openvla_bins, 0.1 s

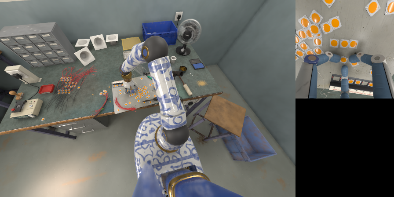R -147 -67 855, 0 49 87, -100 -9 5, 23, tips 0 -20 133, 17 10 132, -17 10 132. Base. Camera 1480, 0 -49 -87

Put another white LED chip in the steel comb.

128 129 129 128 128 129 42 128 128 128 128 128 128 128 128 128 128 128 128
